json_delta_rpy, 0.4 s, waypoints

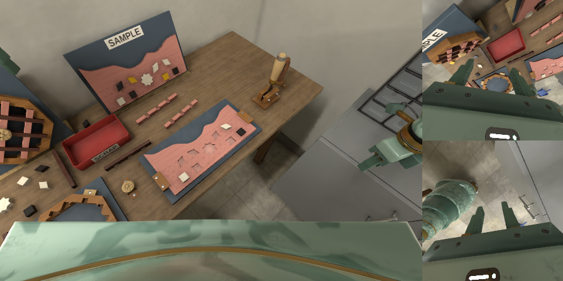R 302 -431 113, -1 0 -100, 30 -95 -1, 38. L 438 465 318, 0 0 -100, -3 -100 0, 77. Base. Head 0 60. Camera 105 0 586, 50 0 -87, 0 -100 0

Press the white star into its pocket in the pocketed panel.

{"right": {"position": {"x": 0.1, "y": 0.1, "z": 0.0}, "rotation": {"roll": 0.0, "pitch": -0.1, "yaw": -0.6}}, "left": {"position": {"x": -61.9, "y": 43.2, "z": -67.0}, "rotation": {"roll": -0.1, "pitch": 0.2, "yaw": 1.7}, "grip": 0.53}, "base": {"forward": 0.0, "left": -0.1, "turn_left": 0.0}}
